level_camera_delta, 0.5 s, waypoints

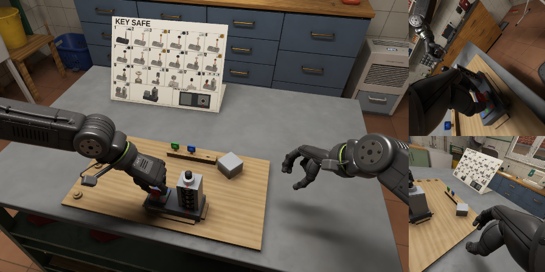R 194 496 390, -40 91 -7, -19 0 98, 34, tips 12 16 104, 20 63 105, 5 63 105, -8 34 55, -18 33 50. L -120 554 395, 4 99 16, -97 0 25, 10, tips 13 -24 104, 12 -55 105, 6 -38 52, -9 -36 47, -19 -35 43. Base. Camera 638, 0 69 73, 100 1 0

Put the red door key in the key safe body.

R500500500500500500499t500500500i500500500m500500500r500500500l500500499 L500512500500500500490t501486496i502514496m500500500r500500500l500500500 B500500500
